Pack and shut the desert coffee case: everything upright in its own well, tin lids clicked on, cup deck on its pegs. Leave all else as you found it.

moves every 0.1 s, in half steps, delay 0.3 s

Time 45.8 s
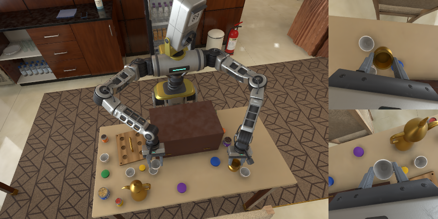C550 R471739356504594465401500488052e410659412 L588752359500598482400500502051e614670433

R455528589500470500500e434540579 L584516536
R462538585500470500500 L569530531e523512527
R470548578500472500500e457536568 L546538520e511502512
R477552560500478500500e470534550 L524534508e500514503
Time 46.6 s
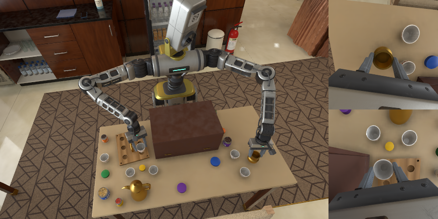C550 R451753386516594469411500454052e387672440 L617760371500598482400500502051e625674445

R499508501
R500502500500500500500
hold
hold
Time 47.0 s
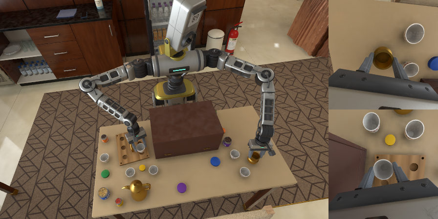C550 R450759388516594470412500452052e387673439 L617762371500598482400500502051e625674445

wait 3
R499512501 L499504501
R499524501 L499512499
R499532501e506514492 L499514499
R499534501e507518490 L499512499
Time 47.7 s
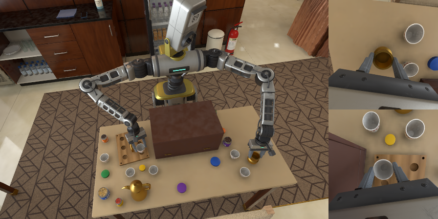C550 R450759388516594470412500452052e387673439 L617762371500598482400500502051e625674445

R499528501
R499520501
R501510501 L500498503
R501504501
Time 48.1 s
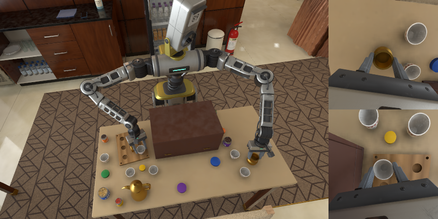C550 R450766389516594470412500452052e389676437 L617766371500598482400500502052e624676444

hold
hold
R499502501501500499519 L500502500500500500513
hold
